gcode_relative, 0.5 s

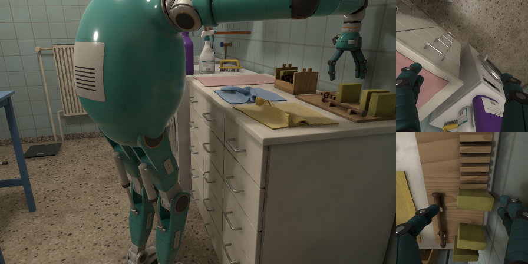R 424 -612 968, 1 0 -100, 82 -57 1, 99, tips 0 -47 145, 12 69 147, -12 69 147. L 400 272 1030, 14 0 -99, 0 100 0, 126, tips 0 75 145, 12 -74 147, -12 -74 147. Base. Camera -716 -889 1133, 72 61 -34, 64 -77 -1

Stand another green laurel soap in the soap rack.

T1 G91 G1 X2.5 Y-0.7 Z-20.8
